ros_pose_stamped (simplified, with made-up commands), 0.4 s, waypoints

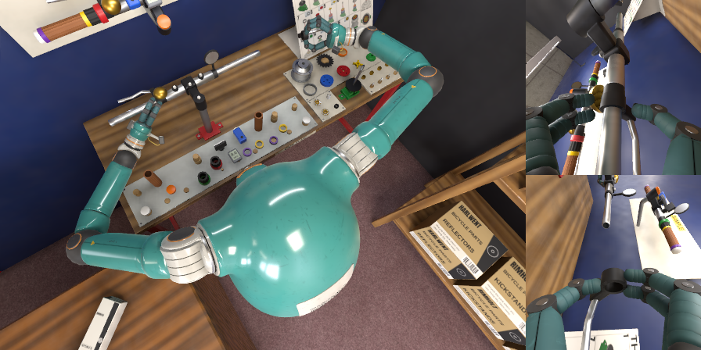R 532 -448 207, 62 78 -6, 5 4 100, 25, tips 0 -22 129, 12 21 130, -12 20 130. L 568 118 184, 41 -83 37, 63 -3 -78, 45, tips 0 32 130, 12 -31 131, -12 -31 131. Base. Camera -67 134 932, 28 -21 -94, -54 -84 3
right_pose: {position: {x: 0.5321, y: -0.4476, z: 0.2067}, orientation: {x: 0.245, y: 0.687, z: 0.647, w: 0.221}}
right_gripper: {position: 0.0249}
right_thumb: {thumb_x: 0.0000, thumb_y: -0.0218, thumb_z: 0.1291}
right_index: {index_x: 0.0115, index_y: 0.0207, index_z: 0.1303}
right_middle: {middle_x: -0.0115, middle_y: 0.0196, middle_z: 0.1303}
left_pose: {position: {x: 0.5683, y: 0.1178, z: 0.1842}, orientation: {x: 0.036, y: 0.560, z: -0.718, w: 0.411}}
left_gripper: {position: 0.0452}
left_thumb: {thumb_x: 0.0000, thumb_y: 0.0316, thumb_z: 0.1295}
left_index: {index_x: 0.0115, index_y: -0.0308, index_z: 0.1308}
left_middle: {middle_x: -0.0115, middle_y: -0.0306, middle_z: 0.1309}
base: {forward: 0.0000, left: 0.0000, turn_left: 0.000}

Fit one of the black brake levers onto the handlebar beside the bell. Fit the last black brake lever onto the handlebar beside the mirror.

right_pose: {position: {x: 0.5684, y: -0.2912, z: 0.1818}, orientation: {x: 0.174, y: 0.693, z: 0.688, w: 0.125}}
right_gripper: {position: 0.0099}
right_thumb: {thumb_x: 0.0000, thumb_y: -0.0088, thumb_z: 0.1230}
right_index: {index_x: 0.0115, index_y: 0.0077, index_z: 0.1234}
right_middle: {middle_x: -0.0115, middle_y: 0.0084, middle_z: 0.1251}
left_pose: {position: {x: 0.5683, y: 0.1179, z: 0.1844}, orientation: {x: 0.037, y: 0.560, z: -0.718, w: 0.411}}
left_gripper: {position: 0.0457}
left_index: {index_x: 0.0115, index_y: -0.0314, index_z: 0.1307}
left_middle: {middle_x: -0.0115, middle_y: -0.0307, middle_z: 0.1308}
base: {forward: 0.0000, left: 0.0001, turn_left: 0.001}
